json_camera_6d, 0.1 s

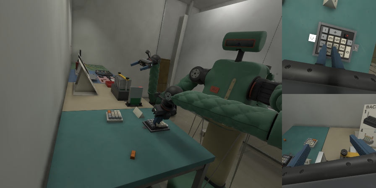R -34 -212 1035, -77 39 -50, -64 -42 65, 110. L 88 155 744, -31 73 61, 89 1 45, 15. Base. Camera 391, 15 -95 -28
{"right": {"position": [-0.034, -0.212, 1.035], "rotation": [-0.045, -0.818, -0.574, -0.636, -0.419, 0.648], "gripper": 0.110}, "left": {"position": [0.088, 0.155, 0.744], "rotation": [-0.318, -0.686, 0.654, 0.895, 0.011, 0.446], "gripper": 0.015}, "base": [0.000, 0.000, 0.000]}

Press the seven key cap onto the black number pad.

{"right": {"position": [-0.034, -0.212, 1.035], "rotation": [-0.044, -0.818, -0.573, -0.636, -0.420, 0.648], "gripper": 0.110}, "left": {"position": [0.088, 0.157, 0.744], "rotation": [-0.318, -0.686, 0.654, 0.895, 0.011, 0.447], "gripper": 0.025}, "base": [0.000, 0.000, 0.000]}
